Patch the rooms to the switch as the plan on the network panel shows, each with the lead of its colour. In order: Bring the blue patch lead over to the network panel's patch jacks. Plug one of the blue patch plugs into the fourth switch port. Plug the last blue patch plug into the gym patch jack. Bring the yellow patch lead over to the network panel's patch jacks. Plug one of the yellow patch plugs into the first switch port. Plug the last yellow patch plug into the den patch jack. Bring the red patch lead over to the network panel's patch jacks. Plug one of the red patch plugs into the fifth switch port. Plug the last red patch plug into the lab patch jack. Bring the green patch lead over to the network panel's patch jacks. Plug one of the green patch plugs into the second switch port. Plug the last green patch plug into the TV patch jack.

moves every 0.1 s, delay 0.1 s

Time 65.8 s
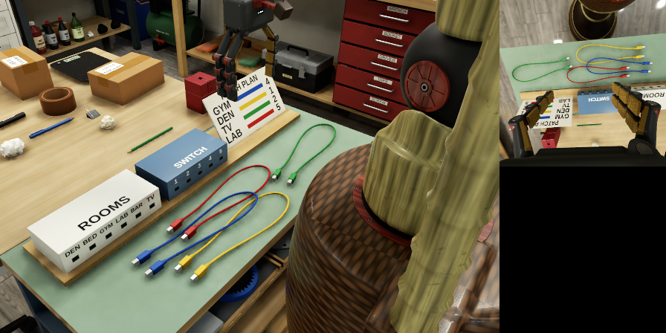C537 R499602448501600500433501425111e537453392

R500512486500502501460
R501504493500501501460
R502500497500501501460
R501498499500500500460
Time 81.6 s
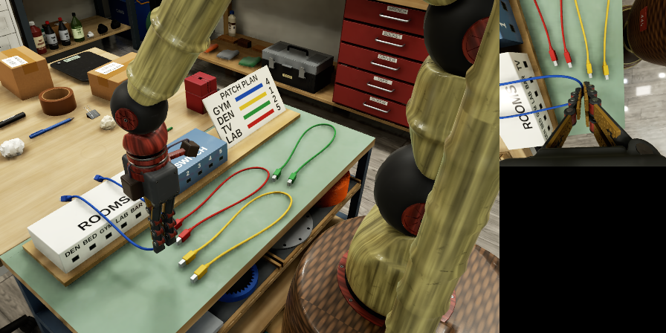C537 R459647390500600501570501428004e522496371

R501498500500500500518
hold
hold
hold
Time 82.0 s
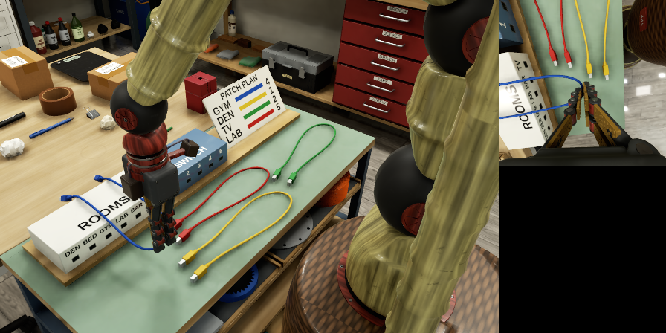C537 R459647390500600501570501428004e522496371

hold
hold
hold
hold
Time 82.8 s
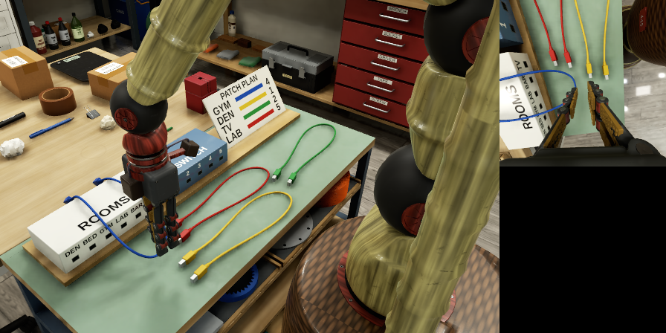C537 R459645390500600501570500428022e524495371

R492476514501511498540
R480482526502520497540
R472490536502528496540
R467496542502533495534
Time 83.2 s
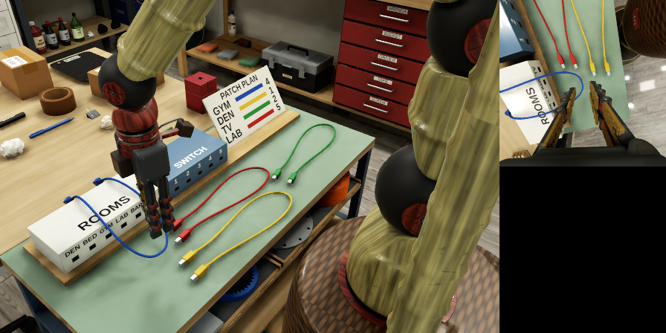C537 R455638395502600502558500418034e523494372

R466498545502534495500
R466499544502534495500
R466498544502534495500
R466499544501534495500
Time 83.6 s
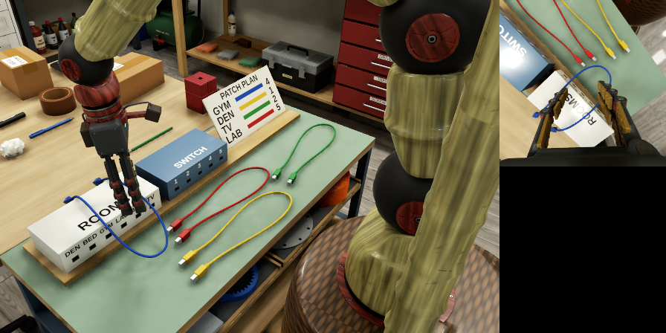C537 R441637413511599500514499401069e508501382

R467499544500533495500
R468501542500532496500
R469503540500531496500
R472506535499528497500
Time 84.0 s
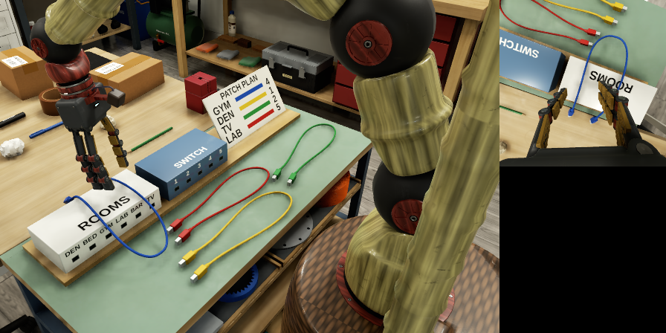C537 R424638432518598492462500408068e490517398

R476508531499524498500
R483507523499518499500
R489504515499511499500
R496500506500505500500
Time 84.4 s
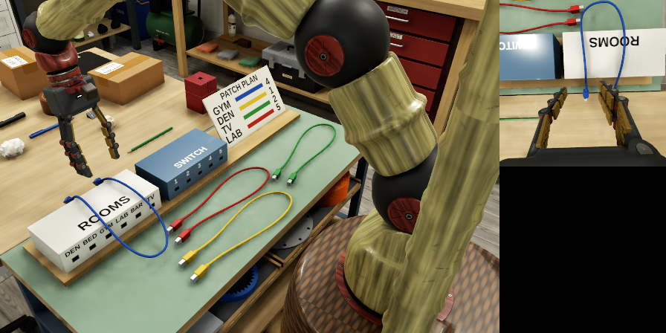C537 R415641443519597485436500423068e484527406

hold
R502498500
R501499500
R501499501499501501491
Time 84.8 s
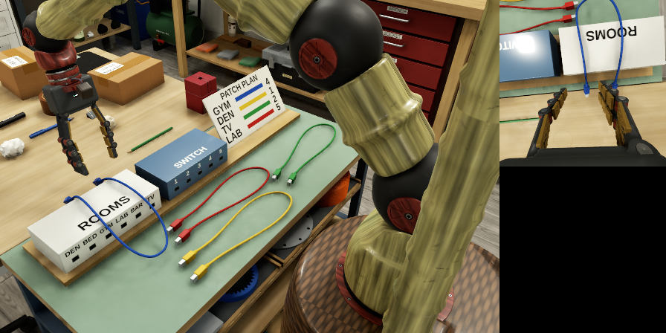C537 R414641445518597484433500426068e483529407

R502499501495502505500
R505499502490504510471
R508499504481507518500
R510499506472510524461
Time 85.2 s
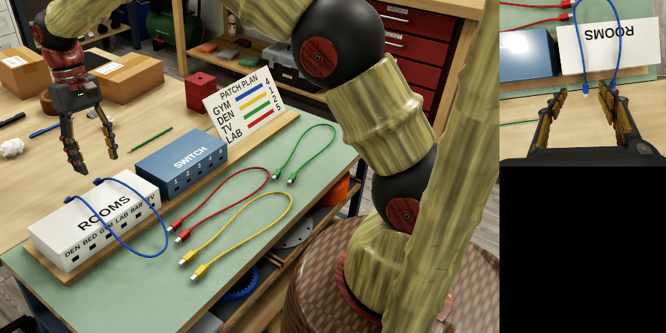C537 R414642445512597477431491428068e485528410

R511504507465513525500
R510509507461515521500
R509515507459516516500
R508516506460516511500
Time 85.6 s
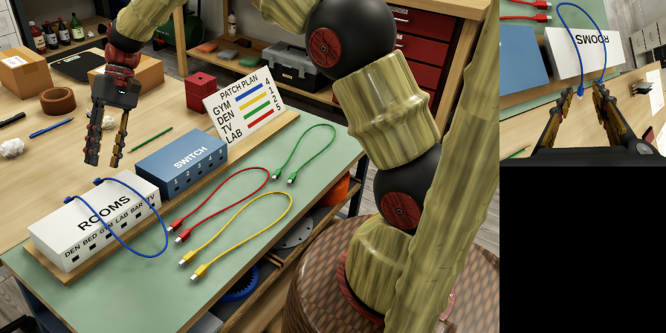C537 R418643448477576439431443455038e495534427

R507513504468514507500
R505508502479510504500
R503502500489506502500
hold
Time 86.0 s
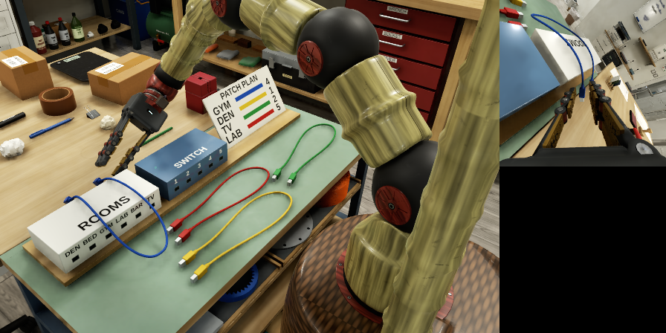C537 R420649451456538419434425501029e499555443

hold
hold
hold
hold
R500498498
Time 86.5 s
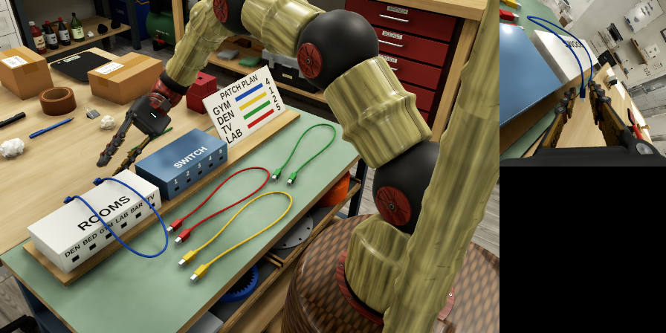C537 R420650450455536418434425503029e499556443

R499498497
hold
hold
hold
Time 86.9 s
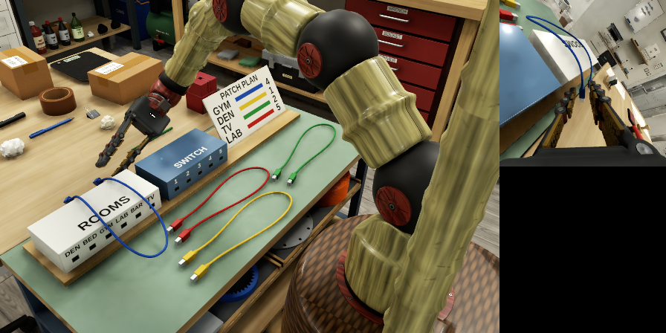C537 R420650450455536418434425503029e499556443

R499499497502498498500
R496500494505497495500
R492501489507495491500
R490502486508495490500
R491504485506496493500
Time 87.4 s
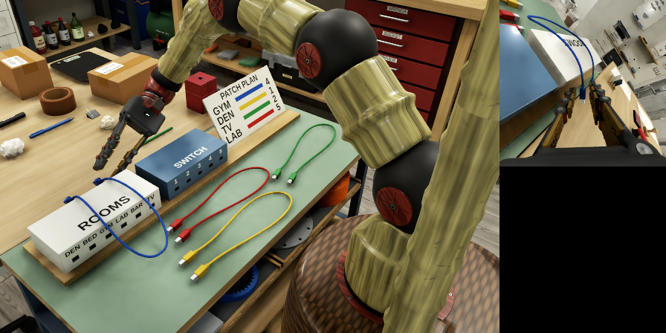C537 R418650448461544419429430496029e496554440

R494505487503498496500
R497505490
R498502494
R500500497
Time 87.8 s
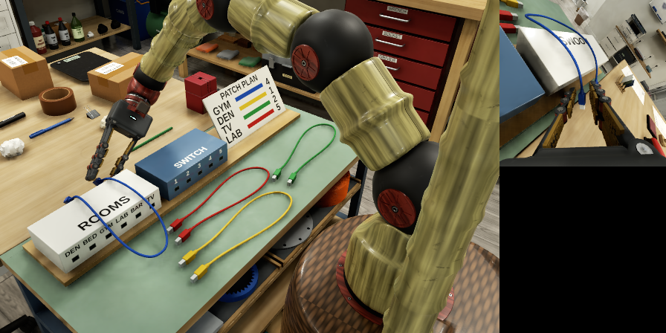C537 R415653443468551420424435489029e492552437

hold
R501498499
R501498499500500500471
hold
hold
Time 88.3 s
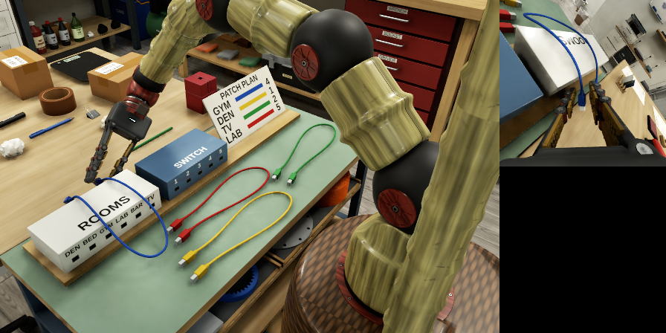C537 R415653442468551420424435490029e492552436

hold
hold
hold
hold
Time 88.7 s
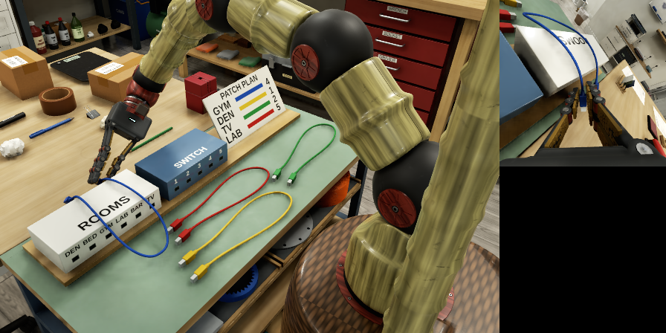C537 R415653442468551420424435490014e492552436

hold
hold
hold
hold
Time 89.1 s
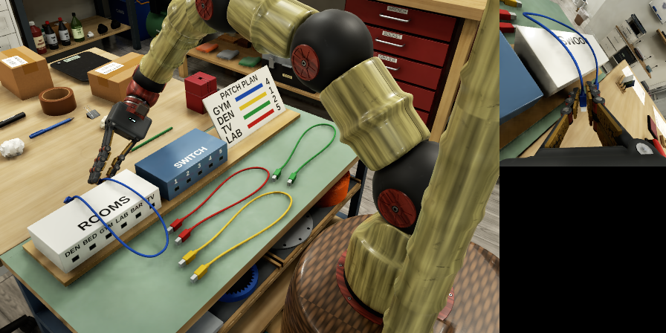C537 R415653442468551420424435490013e492552436

hold
R501498500
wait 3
R502492499502497500500
R503483499505494500500
R505471498509490500500
R511465497513485499500
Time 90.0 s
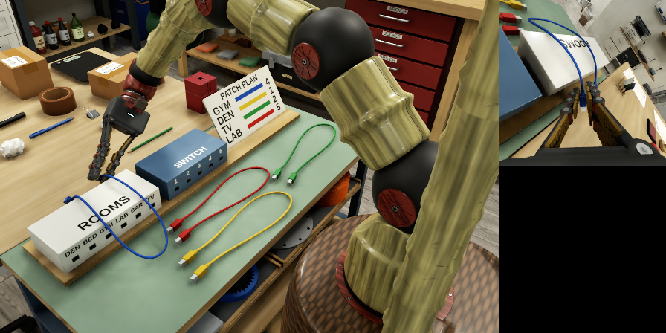C537 R415649442472554421425436483013e492550435

R524467499517480499500
R538475501521476499500
R551485503524474500500
R560492504527472501500
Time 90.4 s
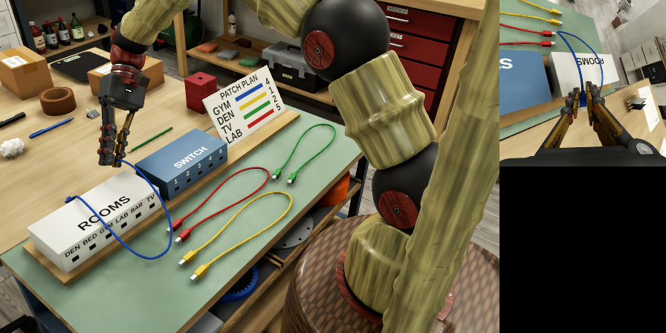C537 R426638442493573432435445448013e494535427

R564496505527473503500
R564496507526475504500
R564498510523479504500
R563500512521482504500
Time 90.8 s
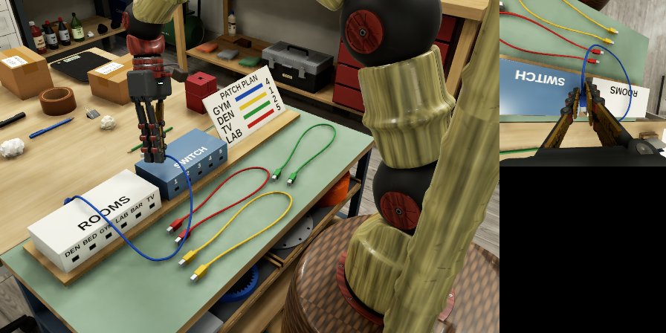C537 R455637445506594467466471411013e511510409

R563502513518484505500
R562502513517486506500
R560507513515488506500
R555512512512491505500
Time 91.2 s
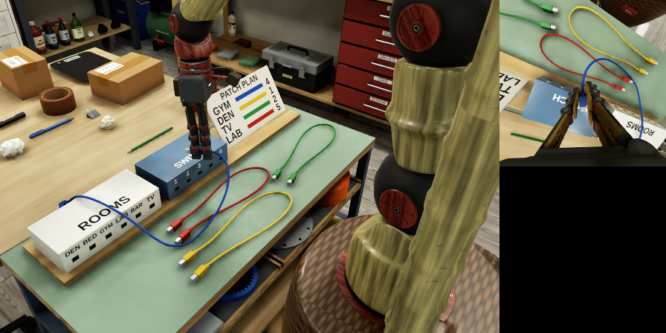C537 R476639450502599488484489402013e524502400

R543520511509493503500
R529524511506496501500
R513527510503498500500
R501525509
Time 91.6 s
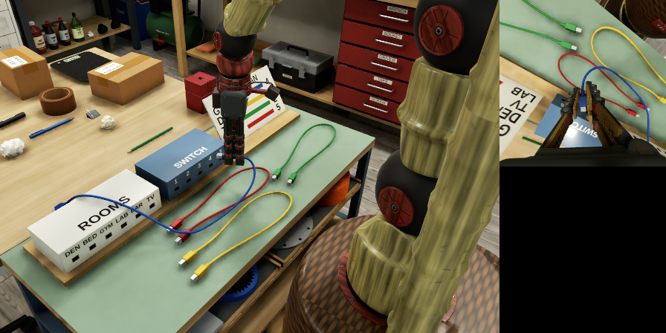C537 R492647455498600499492499400013e533500398

R496518507501499500500
R496511504
hold
hold
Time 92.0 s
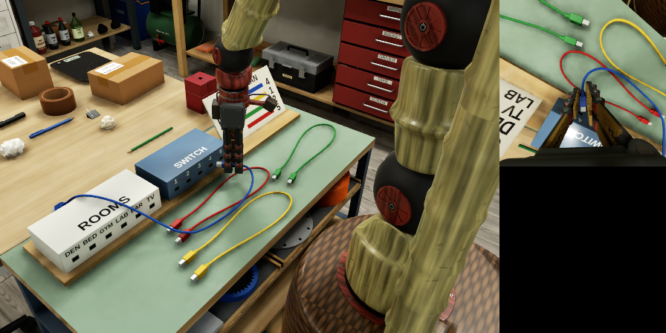C537 R490655458498600500493500400013e529504404

hold
hold
R500499500
hold
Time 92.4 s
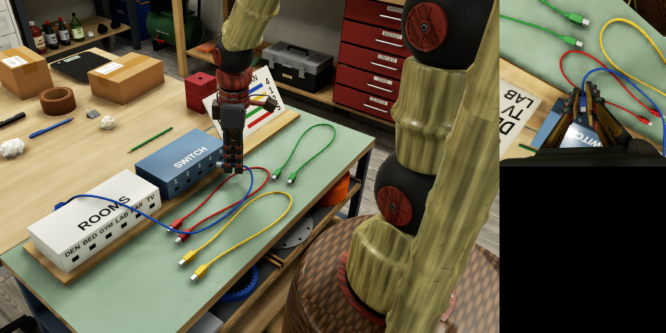C537 R490654458498600500493500400013e529504403

hold
R500499498500503500500
R499499497500508500500
R498500494500516499500
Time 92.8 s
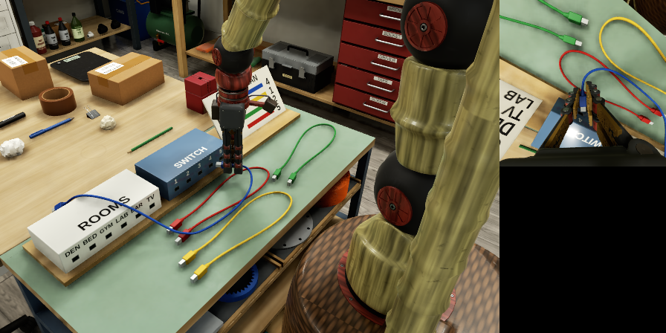C537 R490655458498600500490500400013e529504404

R496500492500524499500
R495501490500528499500
R495500490500529499500
R496500491499524499500
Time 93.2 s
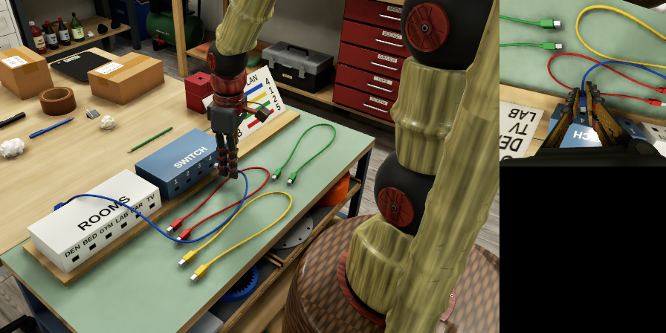C537 R488655454500600501458500409013e528504403

R498499494499517500500
R499499497499509500500
R500499498
R500499499500501500500
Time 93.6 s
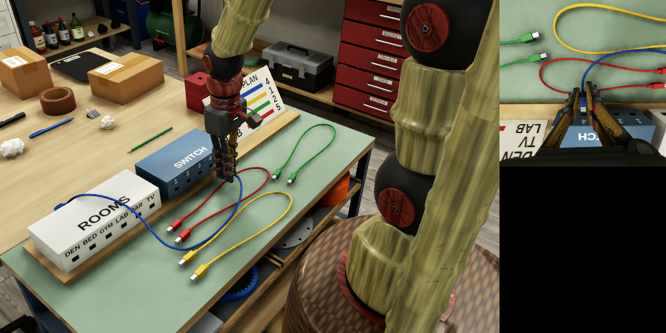C537 R487656452501600499440500420013e527505402

hold
hold
R500499500
R498501502
R496503504
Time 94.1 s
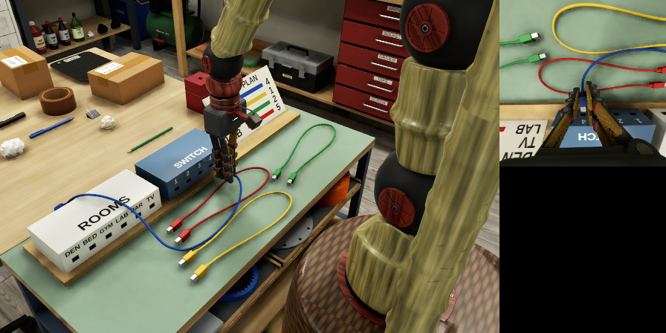C537 R487656452501600499439500420013e526505402

R494504505
R494502505
R494500504
R495499503
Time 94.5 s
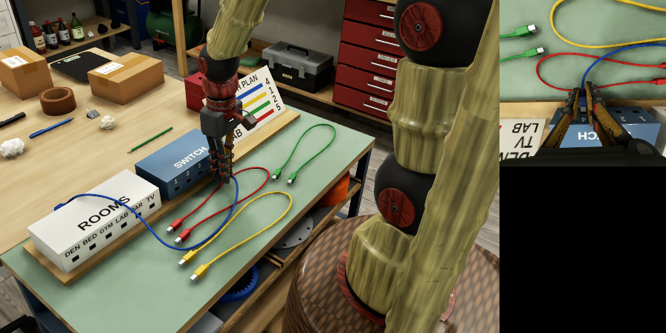C537 R484658454501600499439500420013e524507404

R494499505
Re495499505
hold
hold
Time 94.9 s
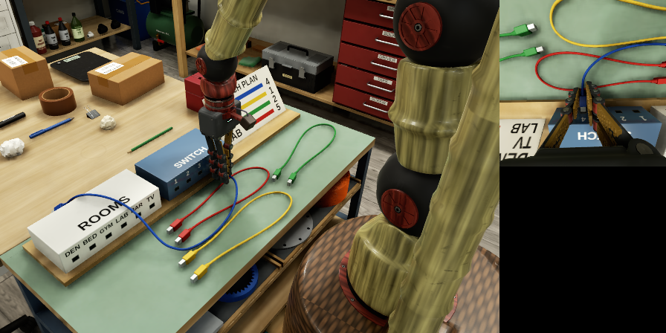C537 R484658454502600498439500421013e523507405

hold
hold
R496497504
R498496502
R500496501
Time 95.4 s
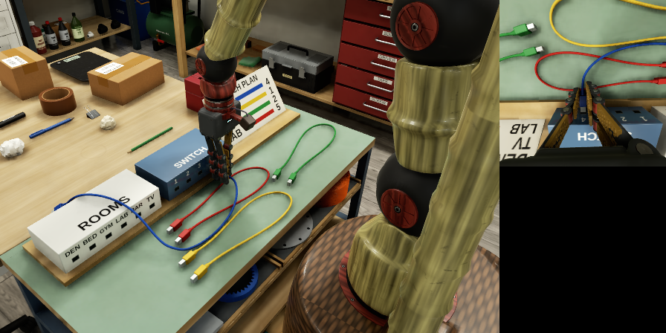C537 R484658454502600498439500421013e523507406

R501495500
R500494500
R498494502501500501500
R496496503
